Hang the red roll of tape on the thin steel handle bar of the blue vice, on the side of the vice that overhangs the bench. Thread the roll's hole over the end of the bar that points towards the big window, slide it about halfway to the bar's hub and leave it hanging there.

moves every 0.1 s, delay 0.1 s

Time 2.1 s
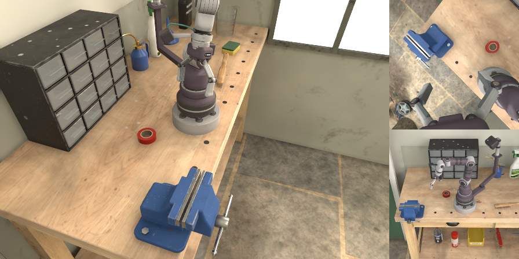C541 R500587391485596478435507576092e512544448

hold
R496505502500503500500
R490513505501507500500
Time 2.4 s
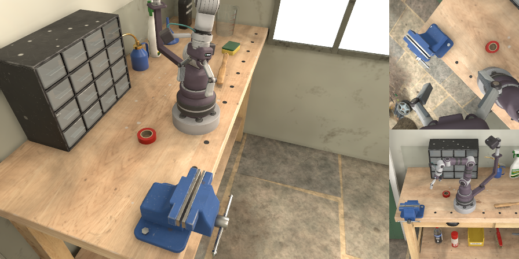C541 R500587391485596478436507576092e512544449

R481524510502513500500
R474533513503518500500
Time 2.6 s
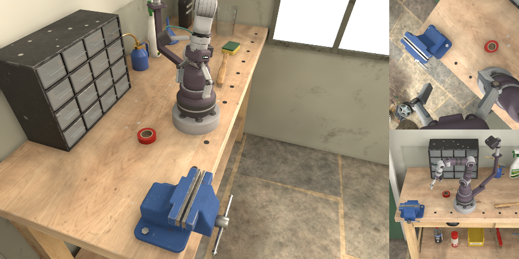C541 R497591392484597480441507580092e513544449

R469539516503522501500
R467542518503523502500
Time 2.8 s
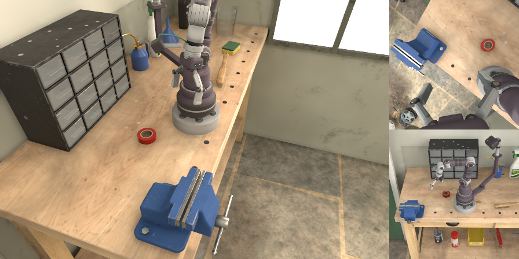C541 R492597395482597484451505587092e514544448

R466543519503523502500
R466543520503523503500
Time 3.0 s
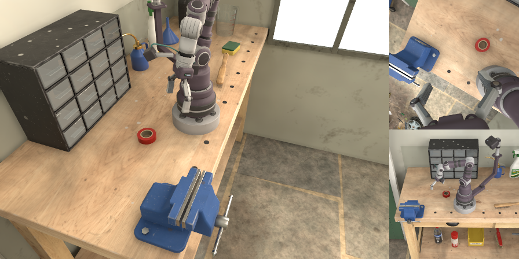C541 R486605398479597488464504593092e513544446

R466543520503524504500
R467543521503524504500
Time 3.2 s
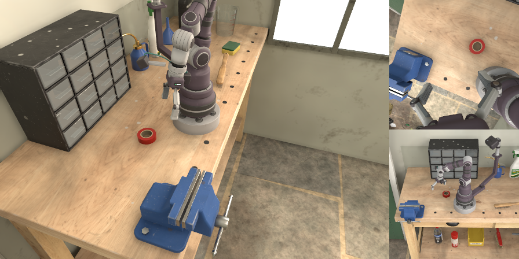C541 R480612401476597493477501597092e509543443

R468543521503523505500
R469543522503523505500
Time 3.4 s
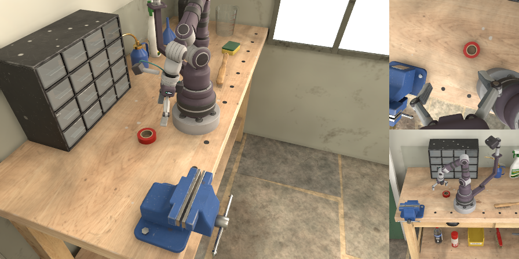C541 R475619405473596498491499600092e502543439

R471543522503523506500
R473543524502523506500
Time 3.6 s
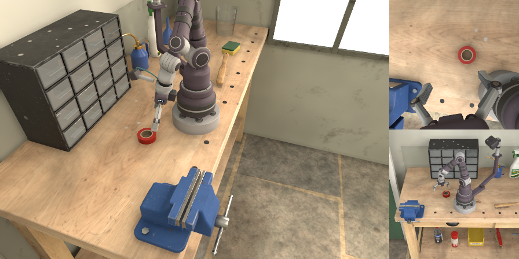C541 R470627408471596504504498600092e493545434

R477541523501521507500
R481537522500519507500
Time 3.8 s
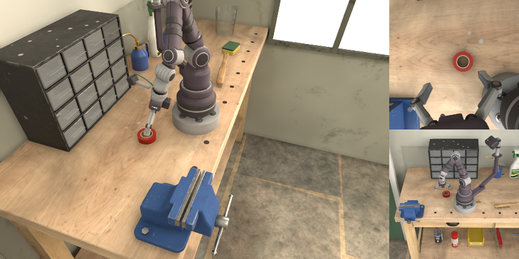C541 R465634413468595508517497598092e485548430

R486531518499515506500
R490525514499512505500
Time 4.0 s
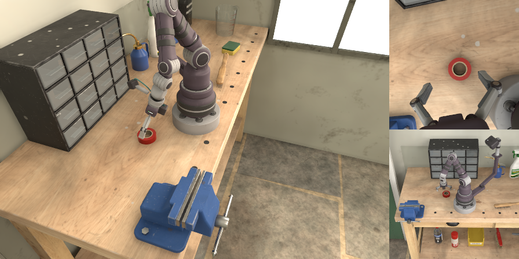C541 R463640416466593511527498596092e479553426

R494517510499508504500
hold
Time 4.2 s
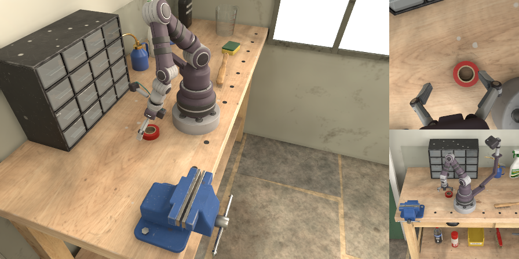C541 R461643418464593513533500595092e476556424

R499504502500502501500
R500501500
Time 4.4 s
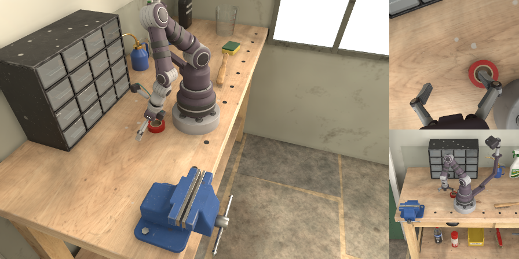C541 R461644418464592513534500594092e475557423

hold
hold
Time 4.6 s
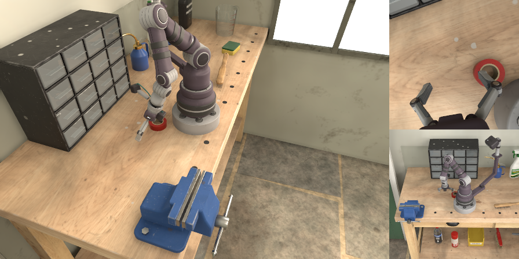C541 R461644418464592513534500594092e475557423

R501499502499500496500
R501498504499500491500
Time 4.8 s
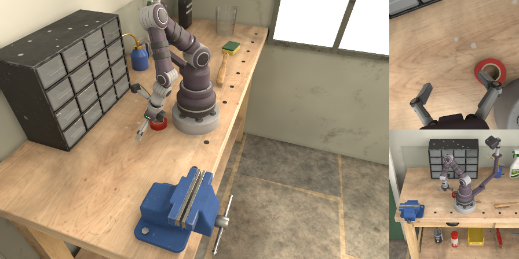C541 R461644419464593513534500594092e475556424

R503497507498500485500
R503497510497500481500
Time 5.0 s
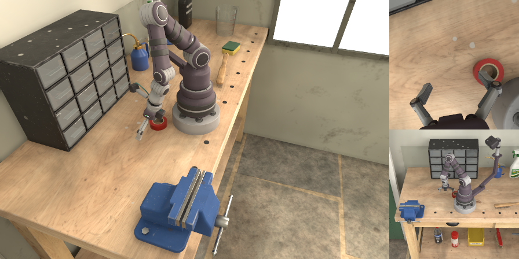C541 R462644420472595512534498594092e475555427

R504497512495500479500
R505498513494500479500
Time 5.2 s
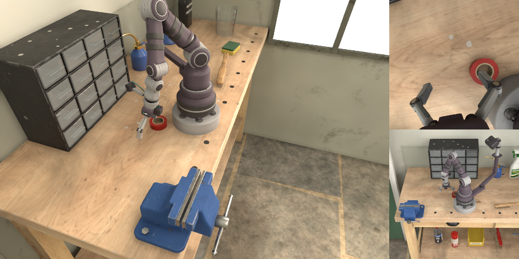C541 R462643422484598510534496594092e475553432

R506498514494499479500
R506499515493499479500
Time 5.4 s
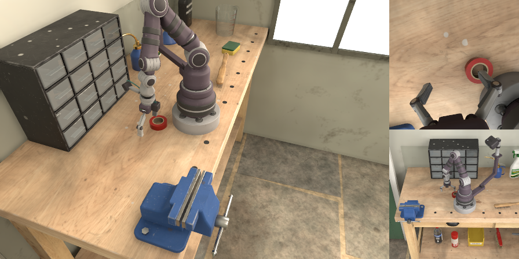C541 R463643424496600507533495594092e474552437

R506499516493499479500
R506500517492499480500
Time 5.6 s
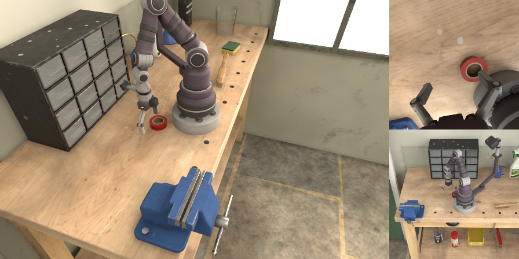C541 R464643427508600502532495595092e473553441

R507501518491499480500
R508502518491499480500
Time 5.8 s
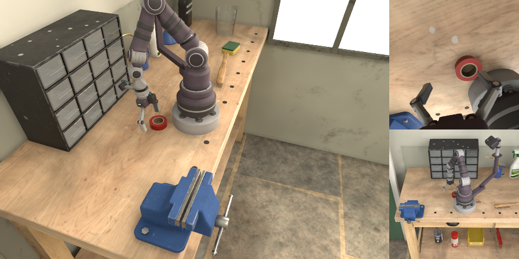C541 R465643430520598497531496595092e472554444

R508502516492499482500
R507502514493499484500
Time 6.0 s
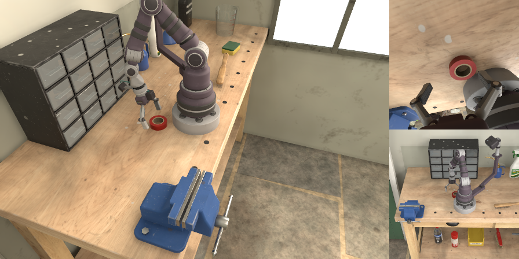C541 R467643433531595492530498595092e470556447

R506503512494499488500
R504503510495500491500
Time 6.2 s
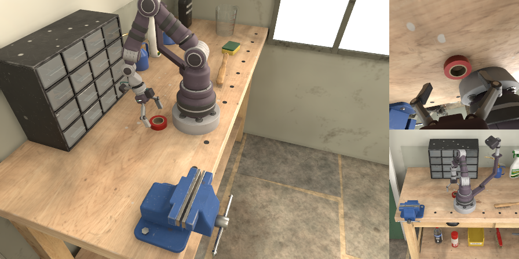C541 R468644435539592489529499596092e468558449

R503502506497500494500
hold
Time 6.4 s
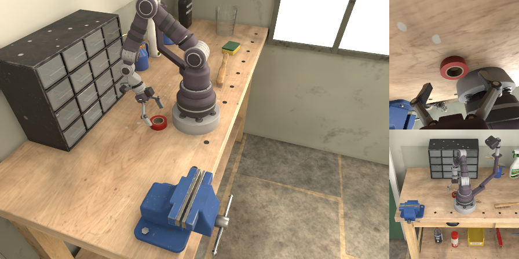C541 R468644436543589487530500596092e467559451

hold
hold
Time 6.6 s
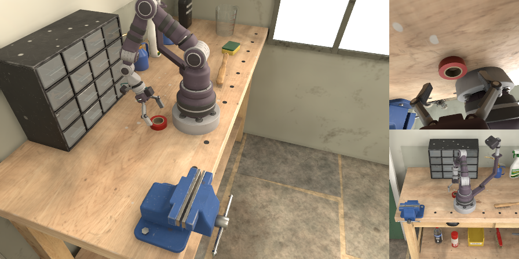C541 R469644436544589486529500596092e467559451

R500507500501500500490
R500514499501499500481
R500517499
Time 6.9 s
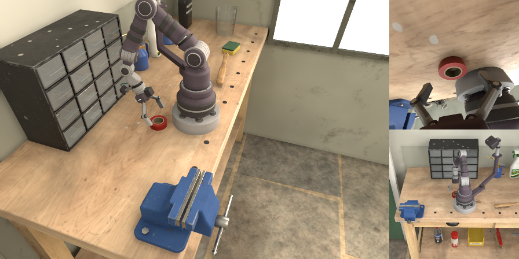C541 R469645436544589487529500596092e466561450

R500514500
R500509500
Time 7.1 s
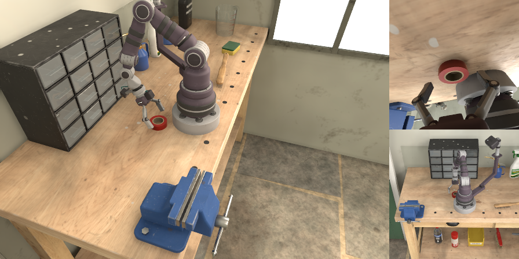C541 R469648436544589488529499596082e464563450

hold
R500501500
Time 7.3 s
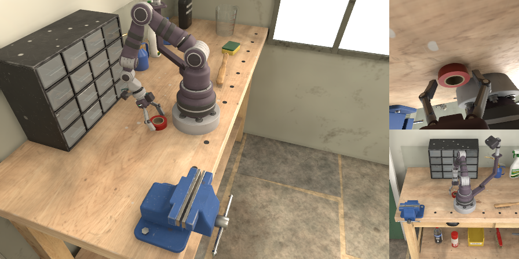C541 R469650436544589488529499596073e464564450

R500500500500500500480
hold
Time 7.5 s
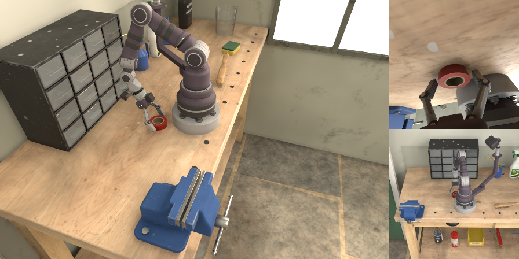C541 R469650436544589488529499596073e464563450

hold
hold
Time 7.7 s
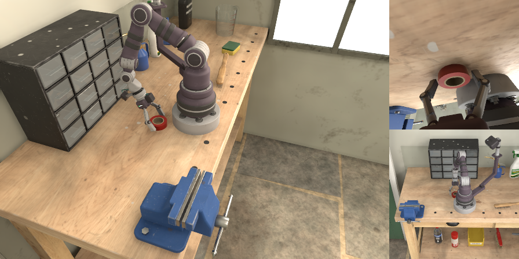C541 R469650436544589488529499596067e464564450

hold
hold
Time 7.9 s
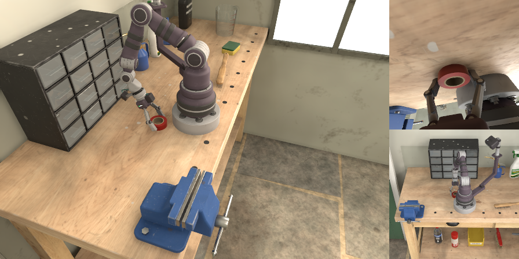C541 R469650436544589488529499596061e464564450

hold
hold
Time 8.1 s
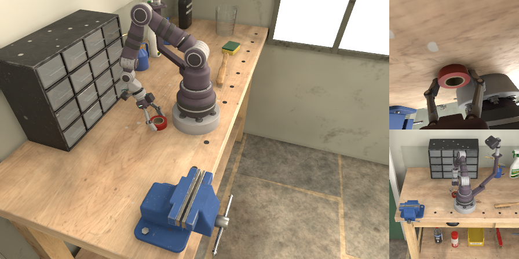C541 R469650436544589488529499596061e464563450

R500499500
R500494499
R499488497
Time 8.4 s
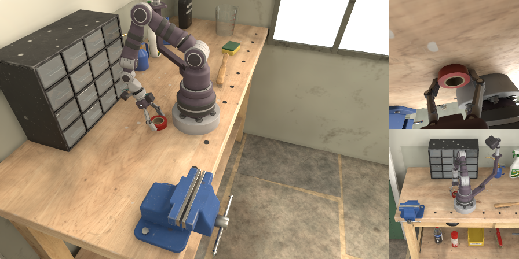C541 R469650436544589488529499596061e464563450

R498479494
R497473491
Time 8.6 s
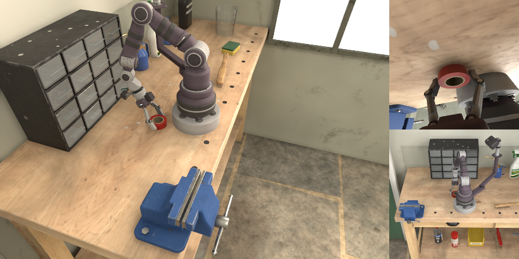C541 R468647435544589488529499596061e465561450

R497478493
hold
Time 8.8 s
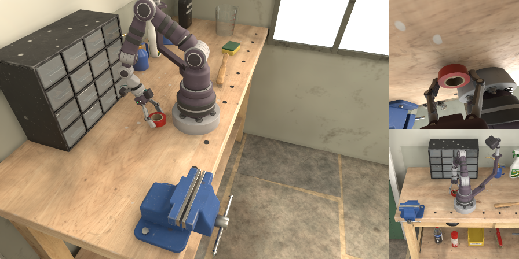C541 R468643434544589488529499596061e468558449

hold
hold
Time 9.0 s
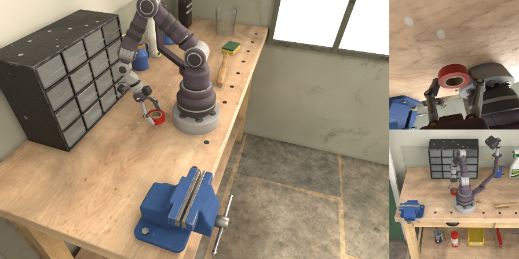C541 R468641433544589488529499596061e468557449

hold
R505498489496498502500
R511497477492496504500
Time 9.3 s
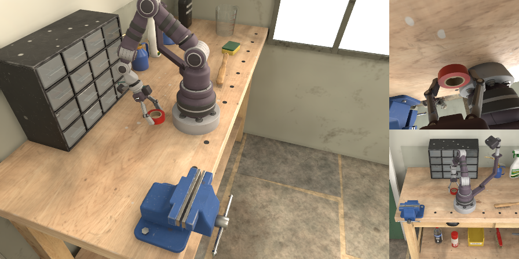C541 R468641433544589488529499596061e469557449

R518496462487493506500
R523496451483490507500
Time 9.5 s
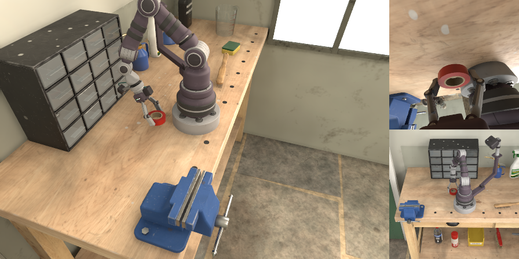C541 R470640429542590484526505597061e470556448

R527496444481489507500
R529496441480490508500e498501490
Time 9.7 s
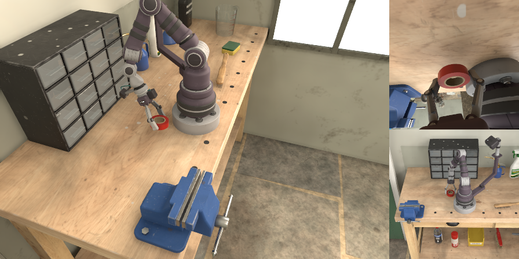C541 R474640420539590478519515597061e470555446

R531497440479490508500
R532497441479491509500
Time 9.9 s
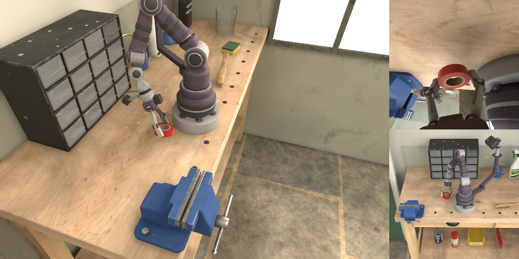C541 R478639410536588470512527596061e470556444

R534498443478491509500
R535497445478492509500
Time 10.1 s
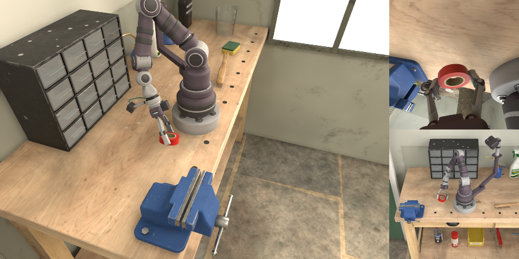C541 R484639400533586462505539592061e468557440

R536497448478492509500
R536497452479493510500
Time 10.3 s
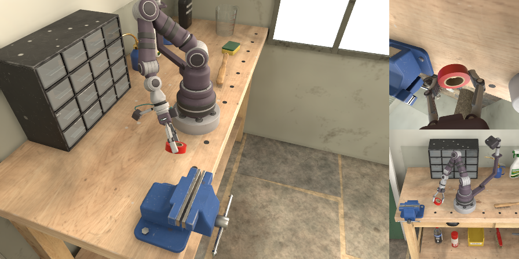C541 R490639391531583453498550587061e467559435

R537498458479494511500
R537499463479495511500
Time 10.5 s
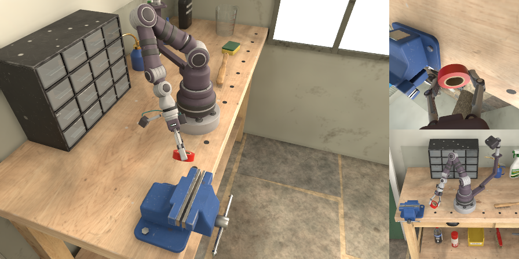C541 R496638383528578444491560580061e467562428

R537499468478496511500
R536499473478496511500
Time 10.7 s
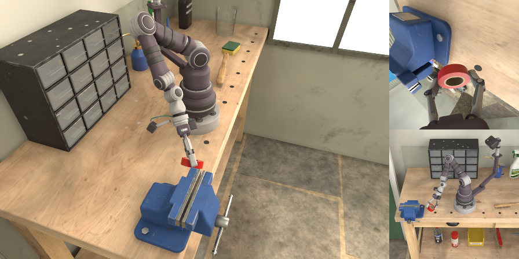C541 R502638377525573436485568572061e467566421

R535500478479497512500
R533501483480498512500
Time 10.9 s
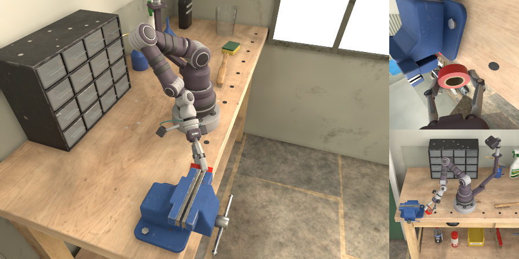C541 R508638372522565428479576562061e470572414

R528502489482499510500
R522504494486499508500e536518467
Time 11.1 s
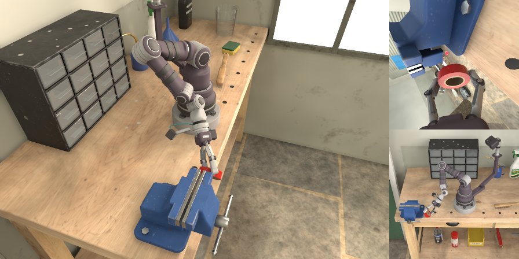C541 R514638369519558421473581552061e473577408

R516504496489500508500e555501469
R514503495488500508500e565495473
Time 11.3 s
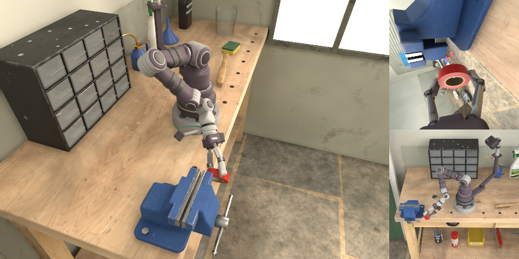C541 R517639368517554417470583547061e476579405

R516502493485500509500e562507479
R518504493483500510500e549521485
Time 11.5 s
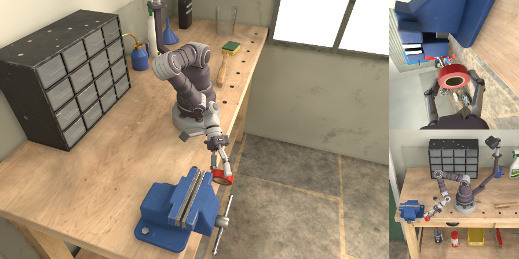C541 R520640367514547413465585540061e492578398

R519505494483500510500e535529490
R516506496484501509500e523529494
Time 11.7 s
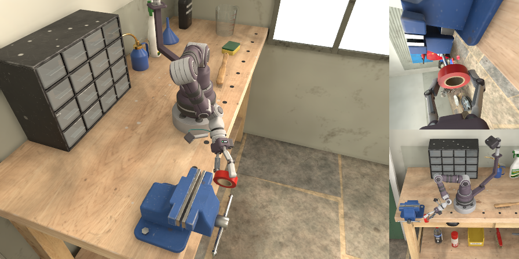C541 R523641366511539409459586532061e499583396

R513505497487501508500e515525497
R509504498490501506500e511520499
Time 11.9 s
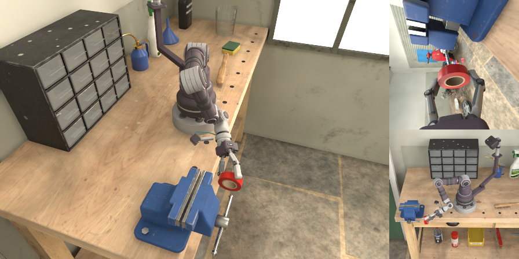C541 R525642365509531405455586524061e502588396

hold
R502501500
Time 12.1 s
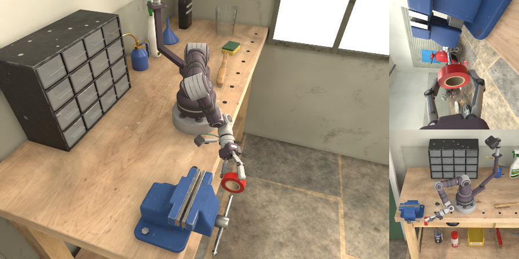C541 R527642365507526404452586519061e503590396

hold
hold
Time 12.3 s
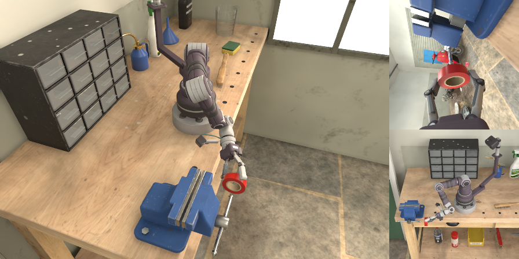C541 R527642365507524403452586518061e503591396

R500500499
R497500491
